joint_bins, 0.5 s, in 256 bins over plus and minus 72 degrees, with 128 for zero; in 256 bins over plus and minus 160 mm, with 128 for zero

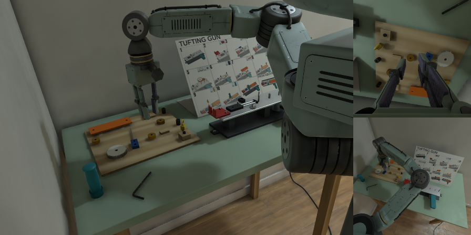R joints 47 110 -82 102 111 -93 55, 701 62 123, 0 0 -100, -5 100 0, 27. Torso joints 592. Base. Camera 58 382 457, 75 -48 -46, -58 -81 -9

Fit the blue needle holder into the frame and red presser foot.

112 120 116 122 118 136 166 58 129 128 128 128
